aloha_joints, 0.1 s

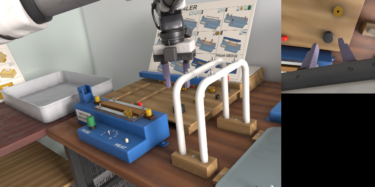R joints 61 100 -101 104 -83 78 27, 730 -89 87, 0 0 -100, 24 -97 0, 46. Torso joints 661. Base. Camera 113 -473 328, 71 62 -33, 60 -78 -15
[1.062, 1.745, -1.755, 1.813, -1.443, 1.359, 0.477, 0.42, 0.661, 0.000, 0.000, 0.000]

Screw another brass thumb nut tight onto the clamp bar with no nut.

[1.026, 1.715, -1.751, 1.704, -1.452, 1.372, 0.079, 0.42, 0.661, 0.000, 0.000, 0.000]
